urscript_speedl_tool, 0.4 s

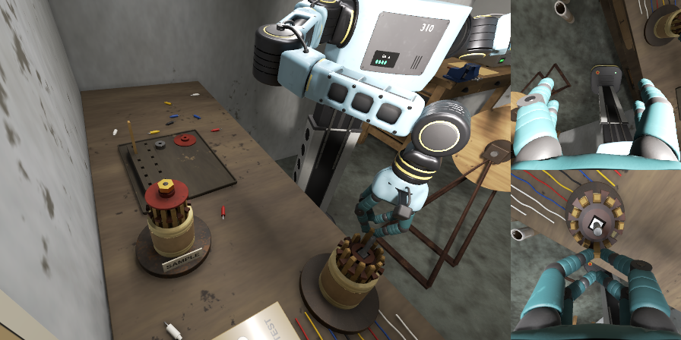R 281 371 317, -2 100 1, -90 -2 43, 4, tips 19 -8 130, 19 12 131, -19 5 130, -19 -5 130. L 589 131 443, 0 100 0, -100 0 -7, 112, tips 19 66 131, 19 -66 131, -19 -66 131, -19 66 131. Base. Camera 1390, 7 63 77, 99 -11 0

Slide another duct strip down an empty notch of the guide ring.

speedl(in_tool([0.000, 0.000, 0.002, 0.00, 0.00, 0.00]), a=5) # right
rq_move(247) # right
set_thumb([0.000, -0.035, 0.016]) # right
set_index([0.000, 0.061, 0.030]) # right
set_middle([0.000, 0.049, 0.026]) # right
set_ring([0.000, -0.049, 0.026]) # right
speedl(in_tool([0.000, 0.000, 0.000, 0.00, 0.00, 0.00]), a=5) # left
rq_move(0) # left
set_thumb([0.000, 0.000, 0.000]) # left
set_index([0.000, 0.000, 0.000]) # left
set_middle([0.000, 0.000, 0.000]) # left
set_ring([0.000, 0.000, 0.000]) # left
set_base([0.000, 0.000, 0.000])
